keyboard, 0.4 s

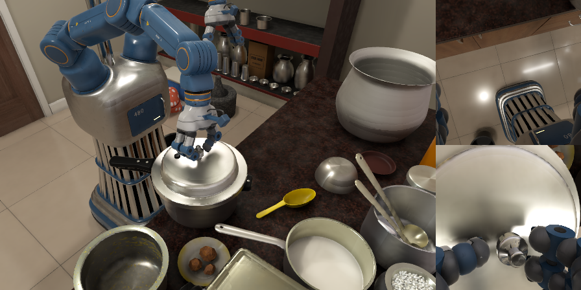R -47 486 567, 0 96 -29, -69 -21 -70, 30, tips 0 -27 108, 15 26 110, -16 26 109. L 14 391 1003, 12 93 -34, -77 -13 -63, 115, tips 0 72 116, 15 -70 118, -15 -71 117. Camera 675, 0 64 77, 100 0 0

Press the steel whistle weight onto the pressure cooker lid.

R> r23 s1 i1 l1 middle 0 1 1
